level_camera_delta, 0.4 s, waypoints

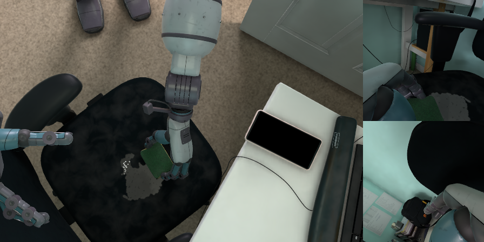R -224 698 -44, 95 4 -31, -31 4 -95, 119, tips 21 -14 152, 30 130 154, 6 130 155. L -64 1165 -22, -52 79 -33, -53 0 85, 77, tips 22 -9 153, 30 -106 154, 6 -108 154. Camera 1678, 0 100 7, 100 0 0

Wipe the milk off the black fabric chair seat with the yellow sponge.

R500500500t500500500 L459500504500500500485t500496500i500502500m500503500
